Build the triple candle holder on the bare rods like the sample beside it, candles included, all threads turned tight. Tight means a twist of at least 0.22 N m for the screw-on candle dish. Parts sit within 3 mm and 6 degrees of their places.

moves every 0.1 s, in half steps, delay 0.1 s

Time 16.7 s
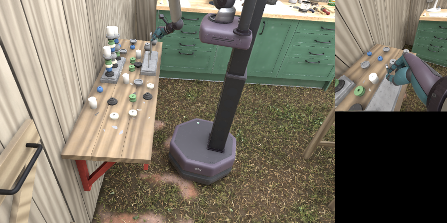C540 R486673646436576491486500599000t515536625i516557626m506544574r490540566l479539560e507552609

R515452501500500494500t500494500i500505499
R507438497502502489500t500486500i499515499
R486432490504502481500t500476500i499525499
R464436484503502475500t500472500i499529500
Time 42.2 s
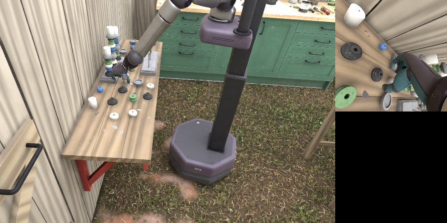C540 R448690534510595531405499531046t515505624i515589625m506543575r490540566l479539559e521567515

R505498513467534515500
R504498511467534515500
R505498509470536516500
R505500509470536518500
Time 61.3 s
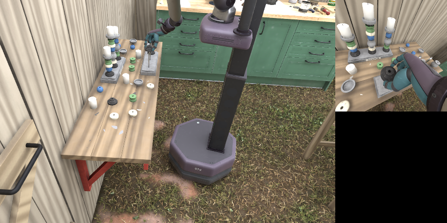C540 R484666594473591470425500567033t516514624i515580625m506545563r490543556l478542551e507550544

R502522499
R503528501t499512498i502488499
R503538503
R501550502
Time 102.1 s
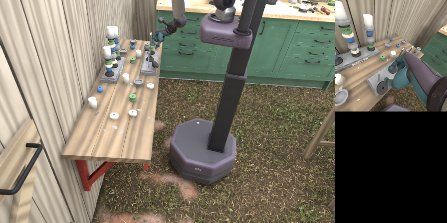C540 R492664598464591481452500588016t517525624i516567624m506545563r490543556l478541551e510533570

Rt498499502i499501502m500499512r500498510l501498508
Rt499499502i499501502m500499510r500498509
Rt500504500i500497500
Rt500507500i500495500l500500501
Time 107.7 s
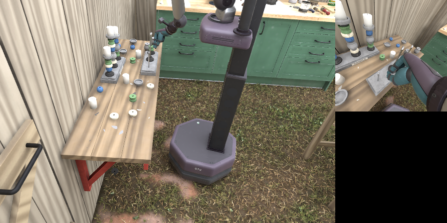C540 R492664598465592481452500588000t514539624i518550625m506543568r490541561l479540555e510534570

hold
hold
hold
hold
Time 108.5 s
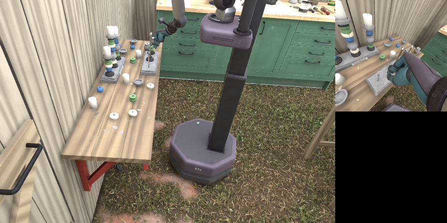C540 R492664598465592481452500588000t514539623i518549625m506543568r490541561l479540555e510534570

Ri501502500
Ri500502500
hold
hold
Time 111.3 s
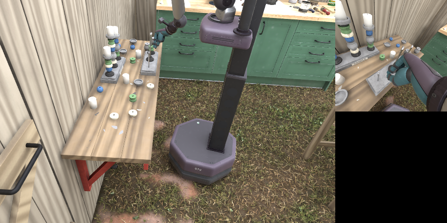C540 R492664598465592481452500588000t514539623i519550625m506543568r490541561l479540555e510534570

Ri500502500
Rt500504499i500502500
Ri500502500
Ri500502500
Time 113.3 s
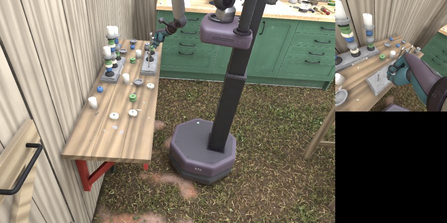C540 R492664598465592481452500588000t514539623i519550625m506543568r490541561l479540555e510534570

Ri500502500
Ri500502500
Ri500502500
Ri500502500
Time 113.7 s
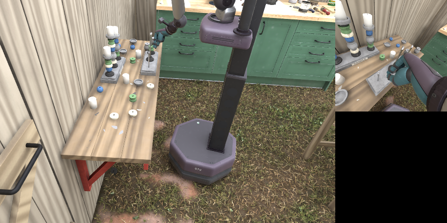C540 R492664598465592481452500588000t514539623i519550625m506543568r490541561l479540555e510534570

Ri500502500
Ri500502500
Ri500502500
Ri500502500
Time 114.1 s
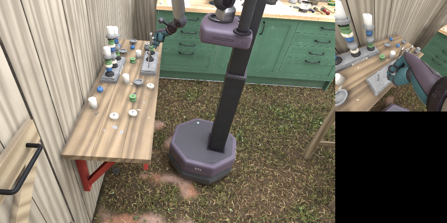C540 R492664598465592481452500588000t514539623i519550625m506543568r490541561l479540555e510534570

Ri500502500
Ri500502500
Ri500502500
Ri500502500
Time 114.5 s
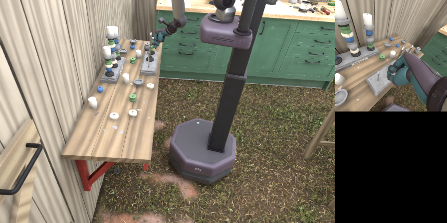C540 R492664598465592481452500588000t514539623i519550625m506543568r490541561l479540555e510534570

Ri500502500
Ri500502500
Ri500502500
R504498500t500503499i500502500
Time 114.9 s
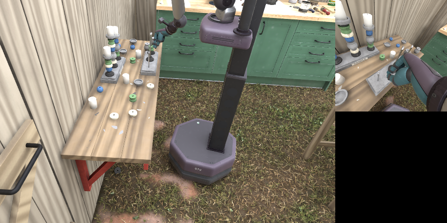C540 R492664598465592481452500588000t514539623i519550625m506543568r490541561l479540555e510534570

R511498502500494500500t500493501i499512503m500500501r500500501l500500501
R517496504500488500500t500473502i499532504m500500504r500500502l500500502
R521500509501476497500t500462500i497541501m500500506r499501503
R520502514503466497500i498532498r499500503l500500502
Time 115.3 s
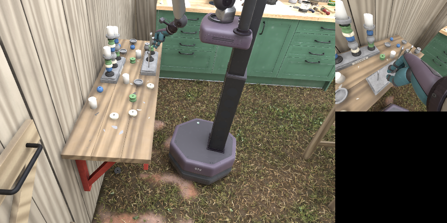C540 R493664598465592480450500587006t514531625i518561628m506543570r490541562l478540556e509534572

R524502517502458495500t500483498i498517497r500500502l500500502
R525500520502454495500t500495499i499508497
R532494527503452497500r500499501l500499501
R537490529505450496500t501501500i500502498
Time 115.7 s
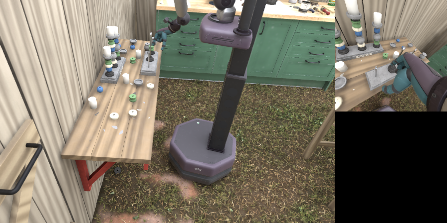C540 R497664600473593475432500573051t514501624i516590628m506543574r490541565l478540559e509535580

R542484531505452496500i500501499r500499501e512494555
R542482531505452496500i500499500l501500501e515492550
R543480533506452498500e518490547
R543480533506450498500e520490546
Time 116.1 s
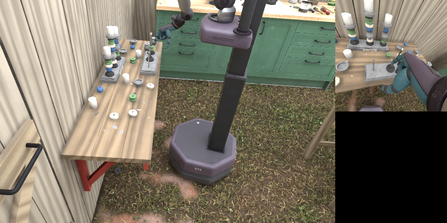C540 R504662606484594471412500548051t515502624i516592626m506543574r490540566l478539559e511534592

R543480533506450498500t500501501e518492540
R540480532506452498500
R540482532506452498500
R539484530504452499500
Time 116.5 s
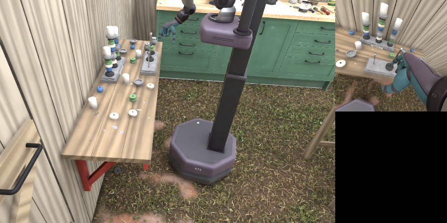C540 R511659611493596471403500524050t515502624i516591626m506543574r490540566l479539560e513532597

R539486530506450500500
R539488528504452500500
R536490527506452500500
R536492527506452500500
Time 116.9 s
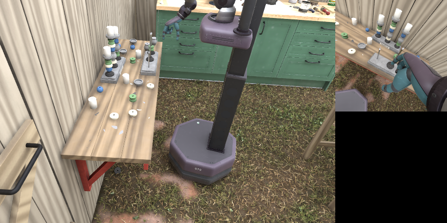C540 R518656617502597474400500491050t515503625i516591626m506543574r490540566l479539560e515532603

R536494527507450502500
R536498527505452502500
R536502527505452502500e492522518
R535506525505452502500
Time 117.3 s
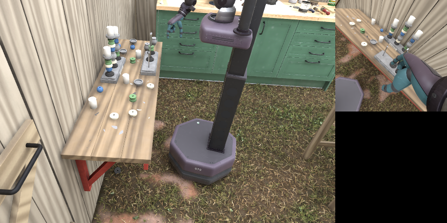C540 R523655621507597479406500466050t515503625i516591626m506543574r490540566l479539560e516534605

R535510523505452502500
R533514524505456502500
R529516521503464503500
R523514515503474503500
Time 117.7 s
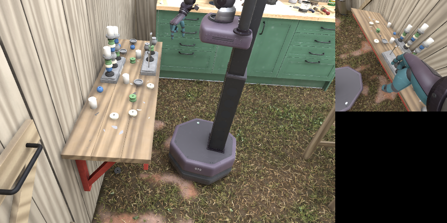C540 R530657626511598485421500439050t515503625i516591626m506543574r490540566l479539560e514539610

R514508508501484502500
hold
hold
R502500499
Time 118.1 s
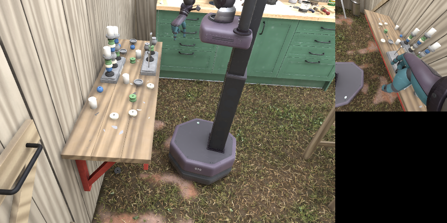C540 R532659628512598487427500432050t515503625i516591626m506543574r490540566l479539560e514541611

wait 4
R501500497
hold
hold
R498498479500498500500t500498500i499501500
R494496457500496500500
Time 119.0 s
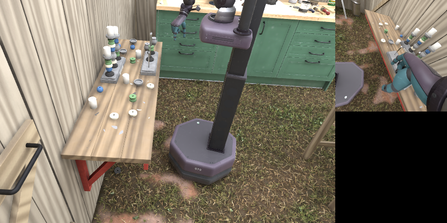C540 R532659628512598487427500432050t515503625i516591626m506543574r490540566l479539560e513541611

R487496421499490498500
R480496396499484498500
R476498374499478498500
R472498365497476499500
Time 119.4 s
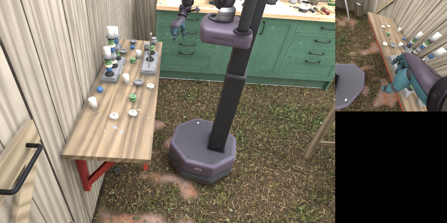C540 R530659617513598487431500428052t515501625i515592626m506543574r490540566l479539560e512538604

R473498361497476497500e492474396
R473498361497478497500
R474498360497478497500
R476498359497478497500
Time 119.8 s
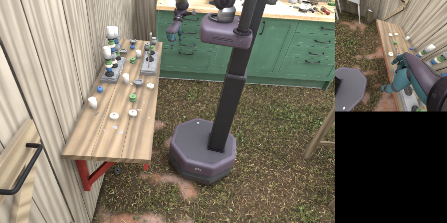C540 R524659590517598488443500418052t515501625i515592626m506543574r490540566l479539560e511531582

R477498361497478497500
R479498360497480497500
R481498362497480499500e529480408
R483498361497480499500
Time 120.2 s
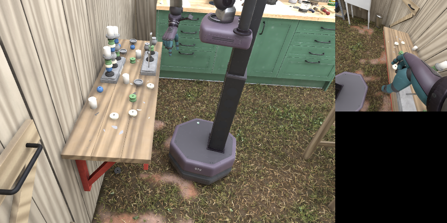C540 R520659569520597489453500412052t515501625i515592626m506543574r490540566l479539560e514528569

R485498360499480498500
R490498361499480496500
R496496360499482496500
R500496361497484497500
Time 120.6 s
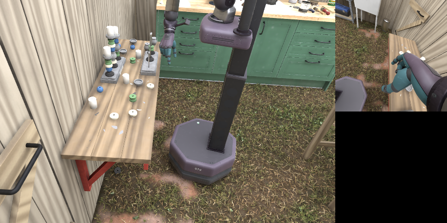C540 R518659545523597492464501407052t515501625i515592626m506543574r490540566l479539560e520525555

R507498360497486497500e533496434
R513498360497486497500
R522498361499488498500
R529498363499492498500
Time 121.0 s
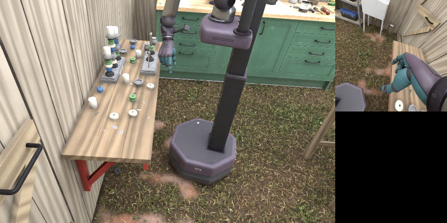C540 R518658517527596493474500403052t515501625i515592626m506543574r490540566l479539560e527524541

R539498365497494499500
R544498368497498497500
R548500368e535510446
R553500369499500496500e538512443
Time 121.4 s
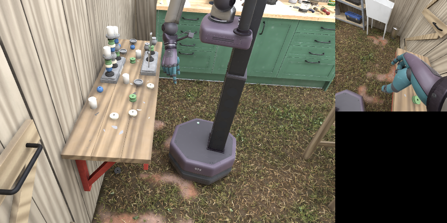C540 R525658494529596494477500403052t515501625i515592626m506543574r490540566l479539560e533525532

R558500371
R559498373499502496500
R559500375497504499500
R559500375497506497500
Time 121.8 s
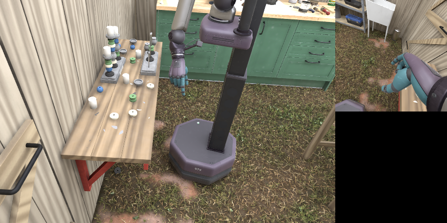C540 R534659471531595493477501403052t515501625i515592626m506543574r490540566l479539560e539527523

R560500372497506499500e536526450
R559500373499506498500e535530450
R555498374499506498500e531532452
R549498383499506498500
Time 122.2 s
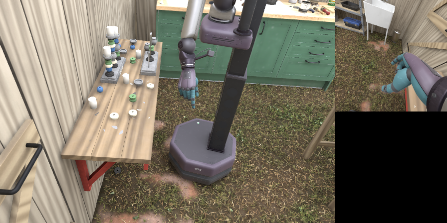C540 R543659451532594492474500403052t515501625i515592626m506543574r490540566l479539560e543531517

R538498404497504499500
R526500428497504499500
R513498461
R506498483
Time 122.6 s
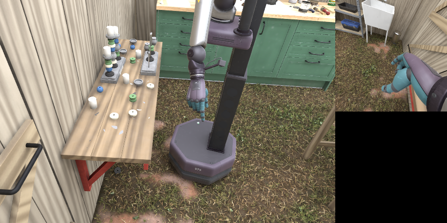C540 R550659432533594490471500404052t515501625i515592626m506543574r490540566l479539560e545537511

hold
hold
hold
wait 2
R500498506
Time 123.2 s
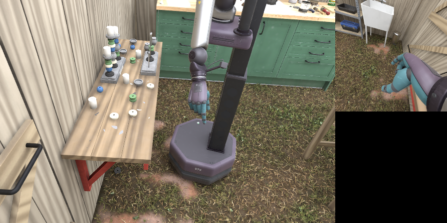C540 R551659431533594490471500404052t515501625i515592626m506543574r490540566l479539560e546537510

hold
hold
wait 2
R501502502
R501508502e499512498
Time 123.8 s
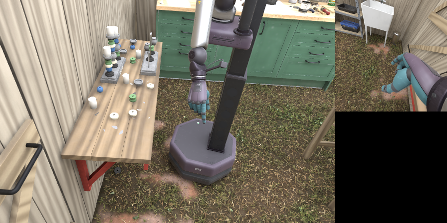C540 R550659431533594490471500404052t515501625i515592626m506543574r490540566l479539560e546537510

R503516503e499520498
R503526503e500530500
R503536503e498540501
R501546502e497550499
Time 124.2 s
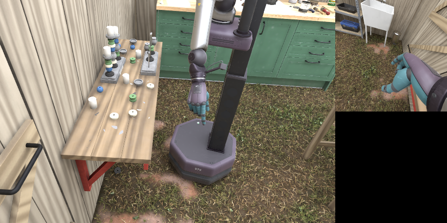C540 R551662431533594490471500404052t515501625i515592626m506543574r490540566l479539560e546539510

R501556502e499558496
R501562502e500562494
R501562504e500562494
R503554503e499558496
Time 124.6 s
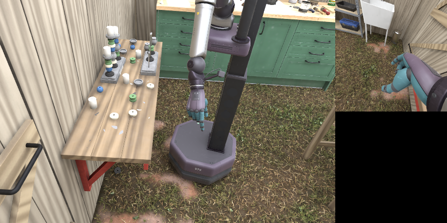C540 R550672431533594490471500404052t515501625i515592626m506543574r490540566l479539560e546551509

R503550501e499554498
R503550501e499554498
R501548502e500552500
R501550502e498554501
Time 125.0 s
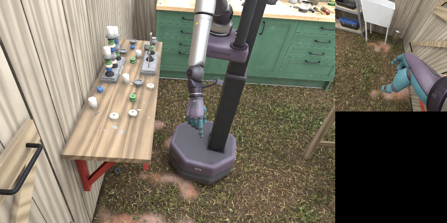C540 R551682431533594490471500404052t515501625i515592626m506543574r490540566l479539560e546560509

R501550502e498556501
R501554504e497558499
R501552502e497556499
R501550502e497554499
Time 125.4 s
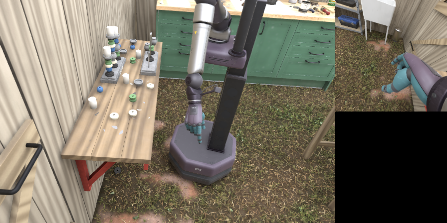C540 R551691431533594490471500404052t515501625i515592626m506543574r490540566l479539560e546569509

R501548502e498552501
R501550502e498554501
R503552503e497556499
R503552501e497554499
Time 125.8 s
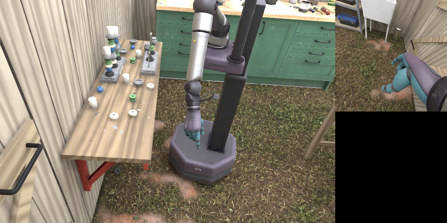C540 R550700431533594490471500404052t515501625i515592626m506543574r490540566l479539560e546578509

R503548501e497552499
R501548502e499552498
R501546502e498550501
R501550502e499552498
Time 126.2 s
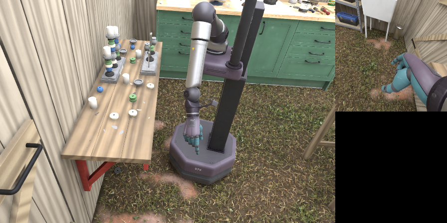C540 R551708431533594490471500404052t515501625i515592626m506543574r490540566l479539560e546587509

R501546502e498550501
R501548502e498552501
R501550502e498554501
R501552504e498556501
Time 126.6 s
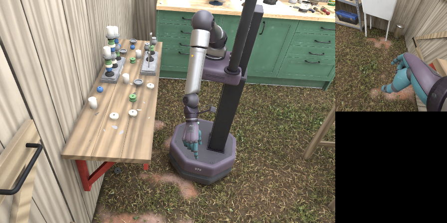C540 R550717431533594490471500404052t515501625i515592626m506543574r490540566l479539560e546595509

R501552502e498556501
R501550502e498554501
R503544501e497550503
R503536501e496542506
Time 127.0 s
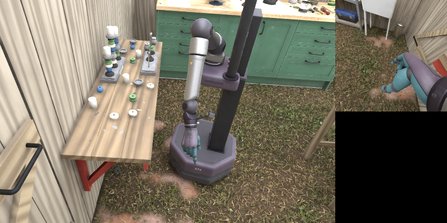C540 R550726431533594490471500404052t515501625i515592626m506543574r490540566l479539560e546604510

R501524502e496530506
R501514502e496518501
Re497508499
hold
